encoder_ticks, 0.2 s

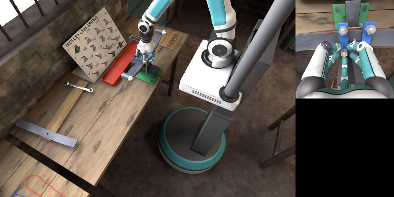R joints -6 17 133 0 30 152, 437 43 1019, 0 0 -100, -83 -55 0, 30, tips 0 -23 147, 22 -7 147, 13 18 146, -14 19 147, -22 -7 147. Torso joints 810. Base. Camera 30 793 1923, 25 -47 -85, -88 -47 0
1976,2246,3557,2052,2390,3783,30,0,-23,147,22,-7,147,13,18,146,-14,19,147,-22,-7,147,810,0,0,2048

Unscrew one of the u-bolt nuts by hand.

1976,2247,3556,2051,2391,3778,24,0,-18,147,18,-6,147,12,15,146,-11,16,147,-18,-6,147,810,0,0,2048
